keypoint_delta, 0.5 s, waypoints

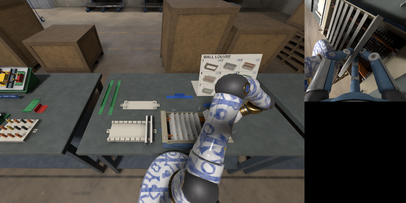R 360 599 364, -71 70 1, 70 71 0, 0, tips 0 -12 146, 5 3 146, -6 3 146. Base. Head 0 49. Camera 1547, 0 75 66, 100 0 0

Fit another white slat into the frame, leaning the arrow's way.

R482525501504505500498498500t500512494i484491489m516492489 B500500500
